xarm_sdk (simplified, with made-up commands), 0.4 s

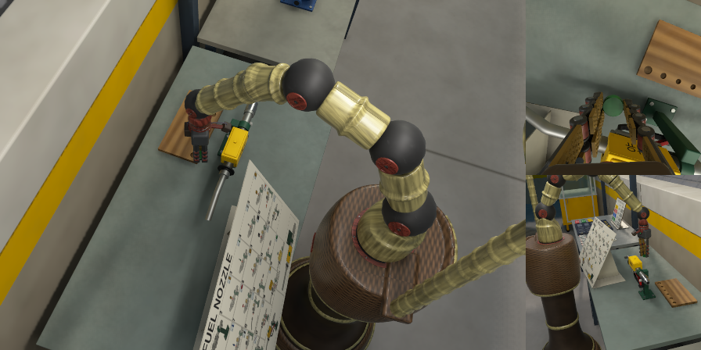R 630 -192 215, 1 0 -100, 29 -96 0, 30. Base. Camera 376 526 1556, 2 -46 -89, -97 -23 9
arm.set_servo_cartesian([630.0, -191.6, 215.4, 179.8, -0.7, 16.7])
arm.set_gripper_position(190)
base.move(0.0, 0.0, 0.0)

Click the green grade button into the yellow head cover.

arm.set_servo_cartesian([548.5, -245.9, 289.1, 179.9, -0.2, -0.4])
arm.set_gripper_position(132)
